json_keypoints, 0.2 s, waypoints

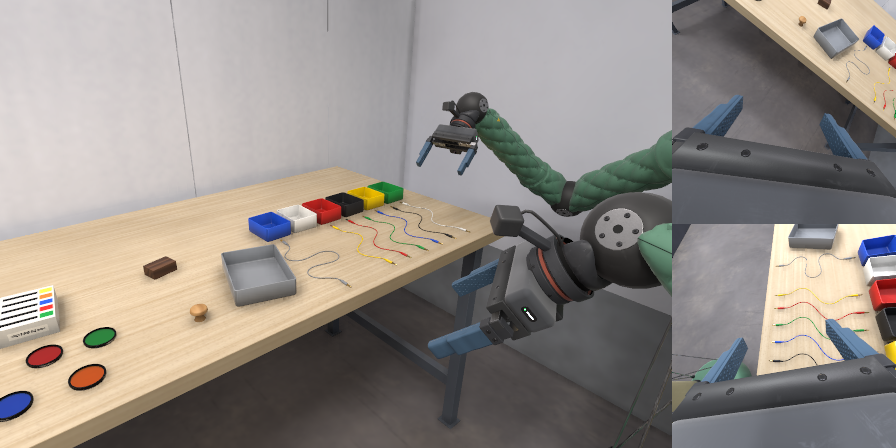R 683 -302 191, 33 70 -63, 91 -42 1, 110. L 639 391 195, 71 -22 -67, -19 -98 12, 109. Camera 665 855 505, 23 -89 -40, -97 -26 0
{"right": {"points": [643.3, -386.7, 266.4, 624.2, -274.9, 190.5, 742.0, -329.7, 191.3]}, "left": {"points": [553.4, 417.0, 275.5, 626.4, 328.2, 202.4, 650.8, 453.6, 187.6]}}

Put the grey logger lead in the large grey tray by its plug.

{"right": {"points": [643.7, -386.7, 266.4, 624.6, -274.8, 190.6, 742.4, -329.6, 191.5]}, "left": {"points": [570.2, 390.4, 265.4, 644.1, 303.5, 192.2, 667.2, 426.5, 177.8]}}
